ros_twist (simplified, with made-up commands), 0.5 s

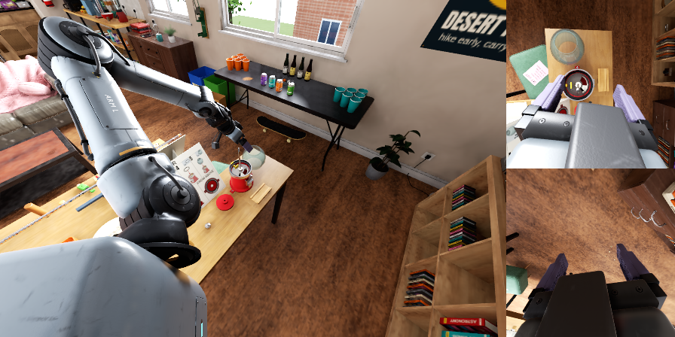R 601 -233 128, 0 0 -100, 0 -100 0, 94. L 232 678 322, 44 18 -88, 49 -87 7, 94. Base. Head 80 50. Camera 173 76 868, 11 63 -77, 98 -18 0

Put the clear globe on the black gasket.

right_twist: {linear: {x: 0.000, y: 0.000, z: 0.000}, angular: {x: 0.00, y: 0.00, z: 0.00}}
right_gripper: {position: 0.094}
left_twist: {linear: {x: 0.111, y: 0.184, z: -0.025}, angular: {x: 0.03, y: 0.06, z: -0.01}}
left_gripper: {position: 0.094}
cmd_vel: {linear: {x: 0.000, y: 0.000}, angular: {z: 0.000}}
head: {pan: 0.00, tilt: 0.00}
